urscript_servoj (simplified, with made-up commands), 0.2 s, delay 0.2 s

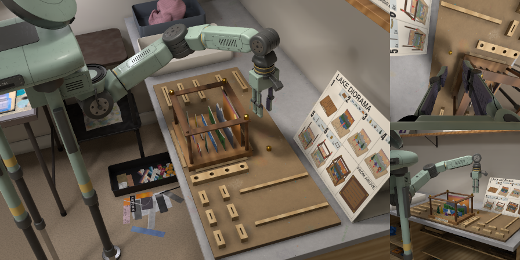R joints -6 110 83 70 72 103 17, 730 -307 210, -1 0 -100, -99 -11 1, 33. Torso joints 618. Base. Camera 117 -1370 1126, 25 73 -63, 92 -39 -9
servoj([-0.1048, 1.9280, 1.4565, 1.2178, 1.2631, 1.7984, 0.2968])
rq_move(185)
set_torso([0.618])
set_base([0.000, 0.000, 0.0000])

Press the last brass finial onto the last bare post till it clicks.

servoj([-0.1144, 1.8050, 1.5252, 1.2709, 1.3625, 1.6809, 0.4895])
set_base([0.000, 0.000, 0.0001])
